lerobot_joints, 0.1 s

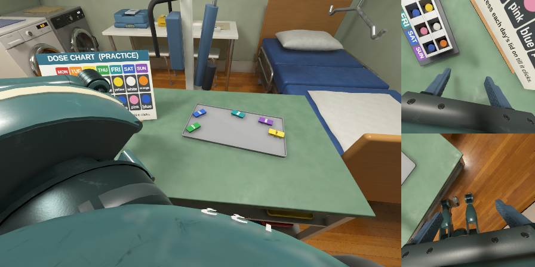R joints 134 45 -104 108 -56 97 -118, 375 -180 346, 0 0 -100, 0 -100 0, 110. L joints 85 126 -104 119 -109 73 91, 165 585 62, -1 21 -98, 100 7 0, 71. Torso joints 371. Base. Head 45 47. Camera 86 56 498, 48 48 -73, 71 -71 0
{"right_j1.pos": 134.0, "right_j2.pos": 44.8, "right_j3.pos": -104.2, "right_j4.pos": 108.4, "right_j5.pos": -55.5, "right_j6.pos": 97.3, "right_j7.pos": -118.1, "right_grip.pos": 100, "left_j1.pos": 84.7, "left_j2.pos": 125.8, "left_j3.pos": -103.7, "left_j4.pos": 119.2, "left_j5.pos": -108.8, "left_j6.pos": 72.6, "left_j7.pos": 91.5, "left_grip.pos": 65, "t1.pos": 370.5, "forward.pos": 0.0, "left.pos": 0.0, "turn_left.pos": 0.0, "pan.pos": 44.9, "tilt.pos": 46.9}

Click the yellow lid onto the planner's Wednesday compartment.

{"right_j1.pos": 133.9, "right_j2.pos": 44.8, "right_j3.pos": -104.2, "right_j4.pos": 108.5, "right_j5.pos": -55.6, "right_j6.pos": 97.2, "right_j7.pos": -118.0, "right_grip.pos": 100, "left_j1.pos": 84.8, "left_j2.pos": 120.0, "left_j3.pos": -103.7, "left_j4.pos": 123.4, "left_j5.pos": -110.1, "left_j6.pos": 73.6, "left_j7.pos": 94.7, "left_grip.pos": 65, "t1.pos": 371.1, "forward.pos": 0.0, "left.pos": -0.1, "turn_left.pos": 0.0, "pan.pos": 44.9, "tilt.pos": 46.9}
